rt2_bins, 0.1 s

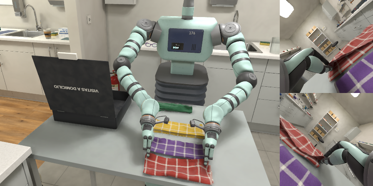R 671 -101 31, 47 7 -88, 88 0 47, 0, tips 12 35 105, 14 47 106, 6 37 54. L 673 115 32, 47 -7 -88, -88 0 -47, 0, tips 13 -33 105, 14 -45 106, 6 -37 54. Base. Camera 1310 -8 598, -89 -18 -43, -20 98 1

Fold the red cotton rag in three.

0 127 128 127 128 128 128 255 128 128 128 128 128 128 128 128 128 126 128 127 128 128 128 255 128 128 128 128 128 128 128 128 128 128 128 128
